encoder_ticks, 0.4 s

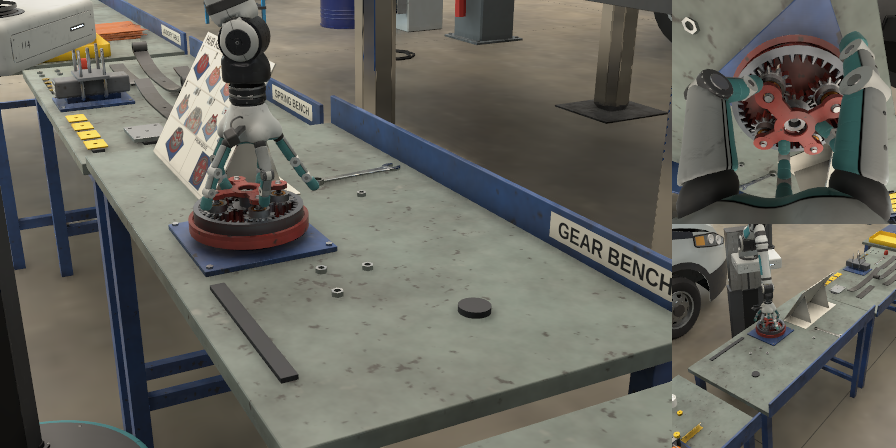R joints 0 44 116 0 20 -125, 512 2 101, 0 0 -100, -58 81 0, 84, tips 0 -51 146, 90 -29 145, 30 41 147, -28 40 146, -97 -32 142. Torso joints 864. Base. Camera 903 -1338 584, -17 91 -37, 98 18 -2
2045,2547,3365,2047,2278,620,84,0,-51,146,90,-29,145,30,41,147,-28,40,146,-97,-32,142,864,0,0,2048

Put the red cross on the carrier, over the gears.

2046,2561,3359,2050,2271,617,70,0,-26,139,90,-29,145,21,19,141,-21,20,141,-100,-33,140,864,0,0,2048
